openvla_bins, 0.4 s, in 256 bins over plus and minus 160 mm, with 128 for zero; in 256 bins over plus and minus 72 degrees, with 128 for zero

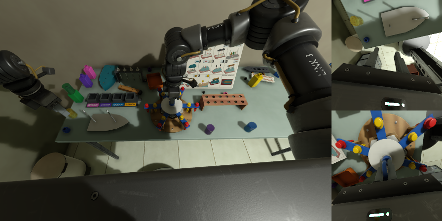R 33 -53 620, 0 54 84, 3 84 -54, 7. L -423 2 488, 0 54 84, 91 36 -22, 44. Base. Camera 1446, 0 -54 -84

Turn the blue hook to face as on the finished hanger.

128 129 129 128 128 128 70 128 128 128 128 128 128 102 128 128 128
